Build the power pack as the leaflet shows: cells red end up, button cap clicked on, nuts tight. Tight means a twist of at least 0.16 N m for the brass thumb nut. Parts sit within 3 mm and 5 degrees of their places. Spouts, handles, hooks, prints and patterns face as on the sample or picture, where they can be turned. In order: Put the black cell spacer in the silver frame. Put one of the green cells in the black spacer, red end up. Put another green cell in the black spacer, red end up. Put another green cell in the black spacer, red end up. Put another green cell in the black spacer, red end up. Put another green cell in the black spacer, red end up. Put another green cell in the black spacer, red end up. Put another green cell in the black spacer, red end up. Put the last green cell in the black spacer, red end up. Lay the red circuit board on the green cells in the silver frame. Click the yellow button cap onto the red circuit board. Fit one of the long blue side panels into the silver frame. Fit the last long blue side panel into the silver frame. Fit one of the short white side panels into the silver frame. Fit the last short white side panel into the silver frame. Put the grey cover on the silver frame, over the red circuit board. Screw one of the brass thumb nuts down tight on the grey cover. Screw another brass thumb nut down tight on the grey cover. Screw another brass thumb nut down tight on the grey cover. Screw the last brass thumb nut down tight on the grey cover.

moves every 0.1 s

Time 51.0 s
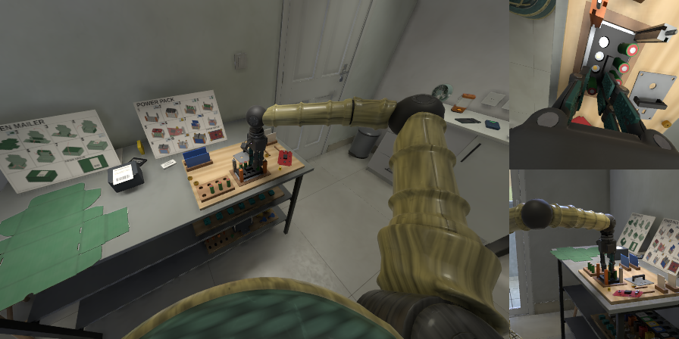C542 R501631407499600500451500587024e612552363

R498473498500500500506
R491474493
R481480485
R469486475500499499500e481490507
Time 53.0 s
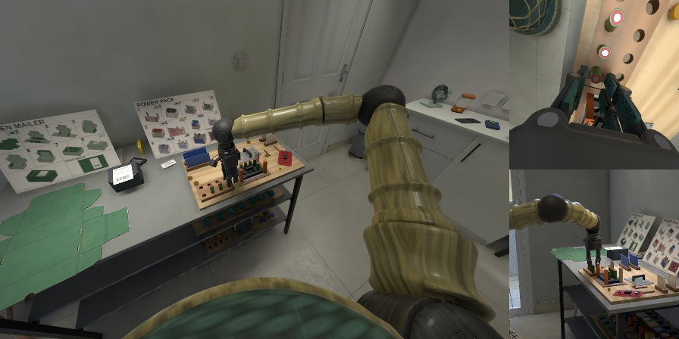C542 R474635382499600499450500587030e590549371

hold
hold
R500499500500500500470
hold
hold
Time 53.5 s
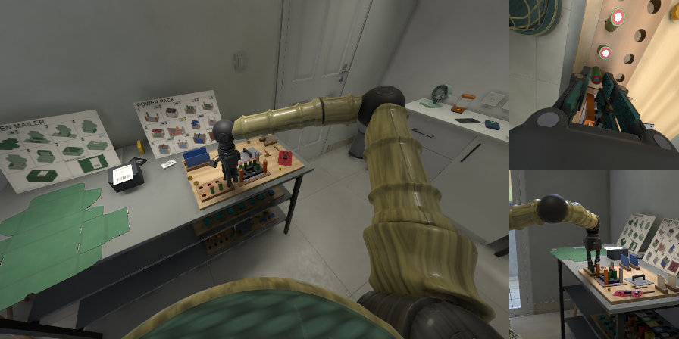C542 R474635382499600499450500587016e590549371

hold
hold
hold
R500496500
R500492500
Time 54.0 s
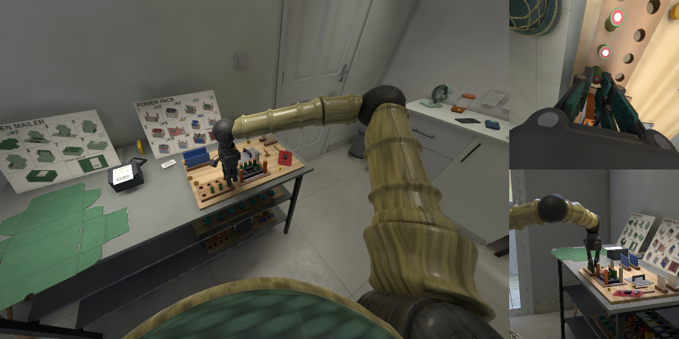C542 R474634382499600499450500587016e590549371

R500486499
R500480500
R504473505
R510467510
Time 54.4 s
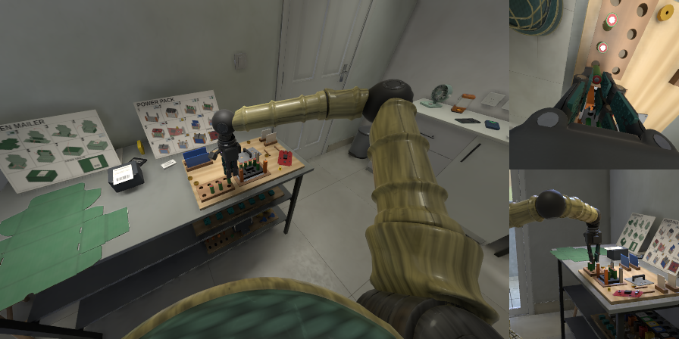C542 R475625384499600499450500587016e592545370

R517462517e516489491
R521459523e518489490
R524466525e518491490
R524478526e517496492
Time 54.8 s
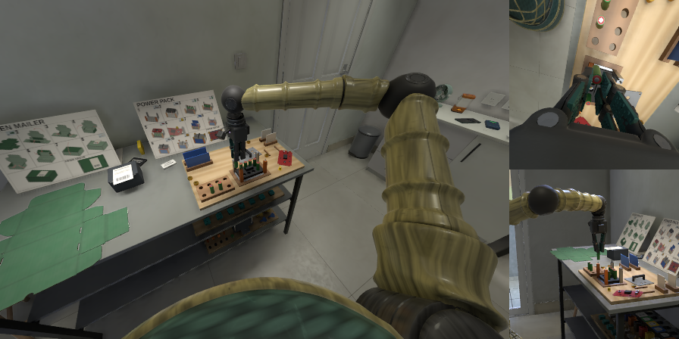C542 R484609394499600499450500587016e600540366

R521502522e513506496
R515524517e509513500
R509539510e504517503
R504541505e502517504
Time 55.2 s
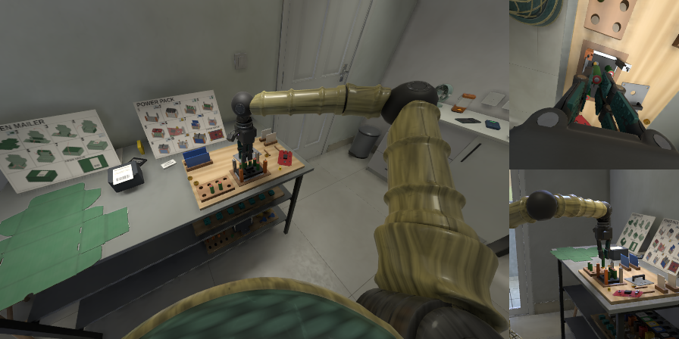C543 R490620400499600499450500587016e604545365

R501533501e499514504
R500521500e499510503
R499510499
hold
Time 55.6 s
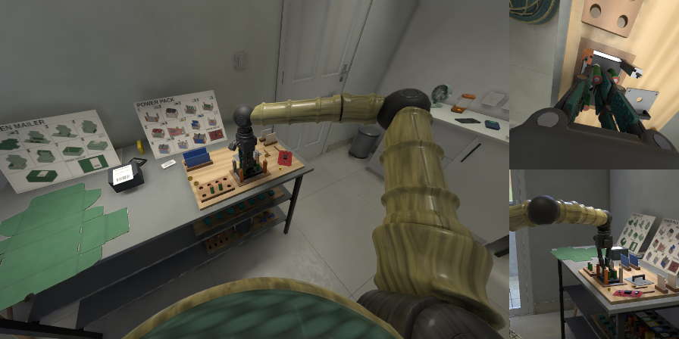C542 R490629400499600499450500587016e604550367

hold
R500499500
hold
hold
R499502500
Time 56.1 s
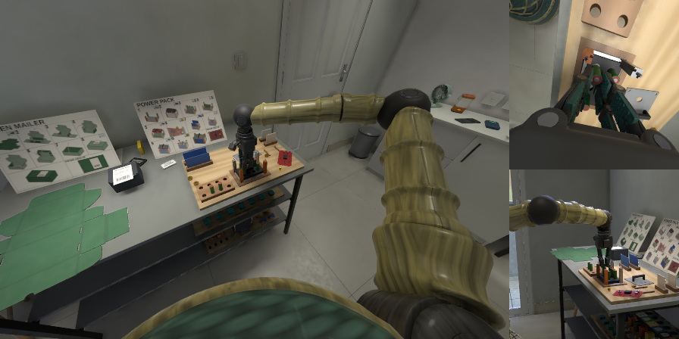C542 R490629400499600499450500587016e604550367

R499505500
R500505500
R500504500
R500505499
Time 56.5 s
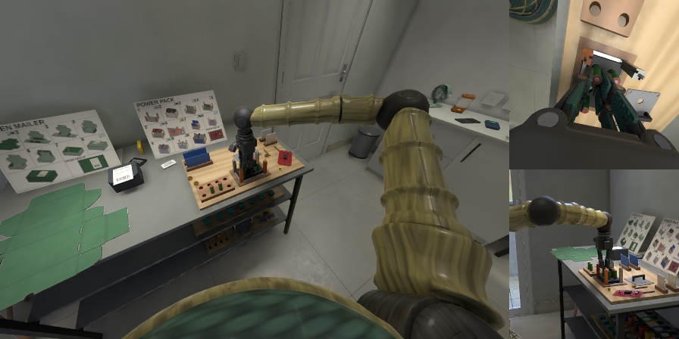C542 R490631401499600499450500587016e603551367

R500508499
R500508500
R499506500
hold
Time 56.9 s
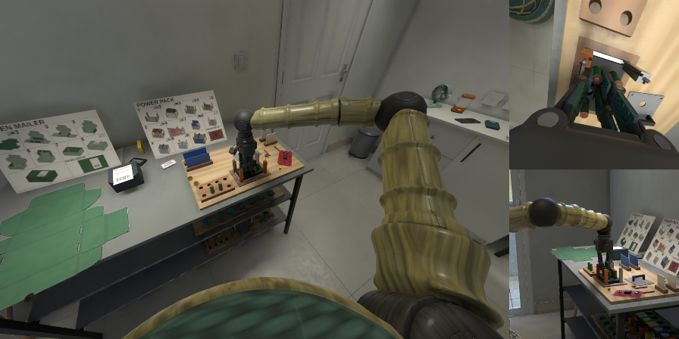C542 R490634401499600499450500587016e603552367

hold
hold
R500500499500501500510
R500500500500501500508
hold
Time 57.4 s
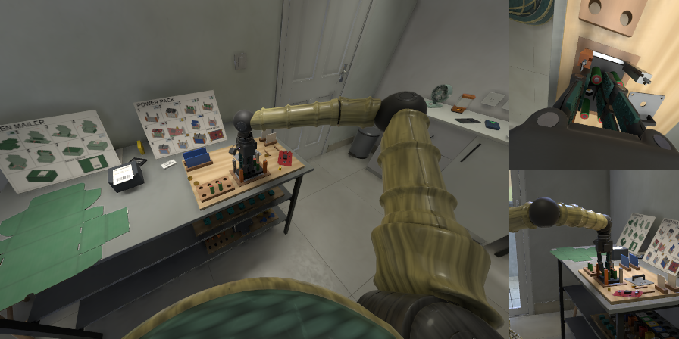C542 R490634401499600499451500587024e603552367

hold
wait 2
R500495499
R500488499
R500478499
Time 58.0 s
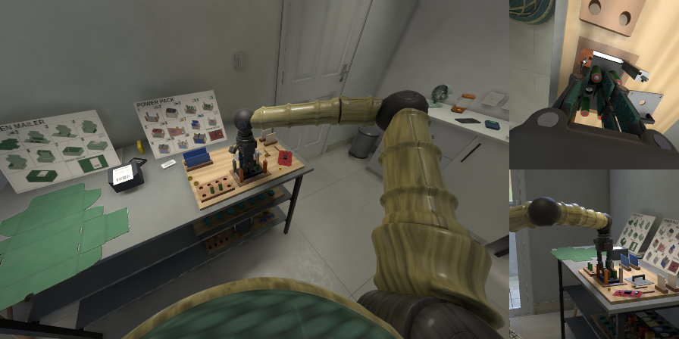C542 R490632400499600499451500587024e603551367

R498471498500500500506
R493471494
R485475487
R474486478e483493505
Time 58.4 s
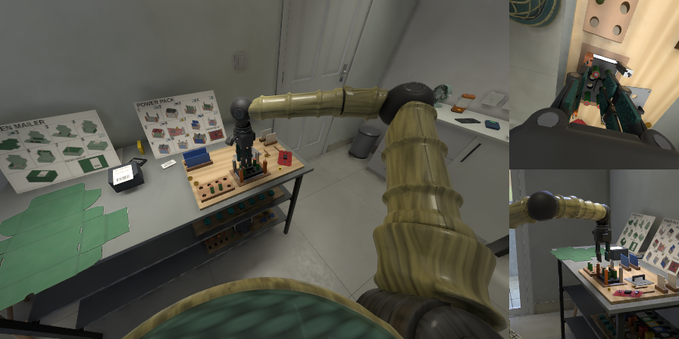C542 R487620398499600500451500587030e602545366

R466497470
R462509466
R462513467
R468516472500500500500
